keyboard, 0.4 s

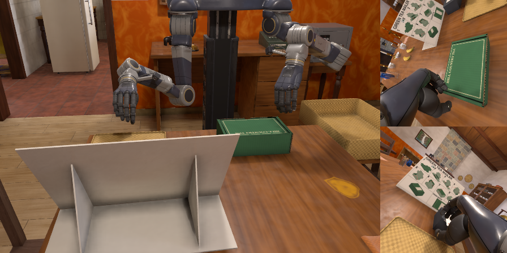R -193 417 946, 6 83 -55, 9 -56 -83, 35, tips 15 22 125, 21 72 125, 4 72 126, -12 72 121, -27 74 109. L 324 397 1000, 20 98 3, 62 -15 77, 26, tips 15 -26 124, 21 -67 126, 4 -67 125, -12 -67 122, -27 -71 109. Base. Camera 1304, 0 43 90, 100 0 0

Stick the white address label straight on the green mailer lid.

R> a83 f18 s21 k12 e1 l1 L> d11 r2 w15 i4 e3 j5 x2 thumb 0 -1 1 index 0 0 1 middle 0 0 1
